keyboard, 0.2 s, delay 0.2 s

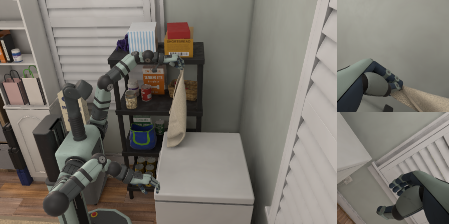R -106 940 896, 37 92 -8, 93 -37 1, 44, tips 12 11 105, 17 68 105, 4 68 105, -10 68 102. L 56 610 1511, 64 75 17, -77 62 16, 0, tips 12 -36 105, 19 -38 104, 3 -43 106, -11 -38 102. Camera 1127, -2 51 86, 100 3 0

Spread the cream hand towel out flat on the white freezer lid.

R> x1 L> r26 s2 q1 l2
